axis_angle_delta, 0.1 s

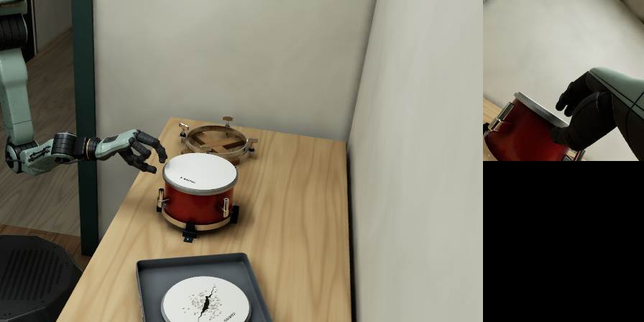R 555 -335 955, 83 -19 -53, 52 -12 85, 31, tips 19 31 149, 31 81 150, 8 81 150, -14 49 79. Base. Camera 579 -1891 1848, 12 86 -49, 99 -9 9

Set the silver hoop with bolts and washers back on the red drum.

position: -1.0 0.3 0.5; rotation: 0.24 0.88 0.42 0.1; gripper: 3.0; thumb: 0.0 0.0 0.0; index: 0.0 0.0 0.0; middle: 0.0 0.0 0.0; ring: 0.0 0.0 0.0
base: 0.0 0.0 0.0
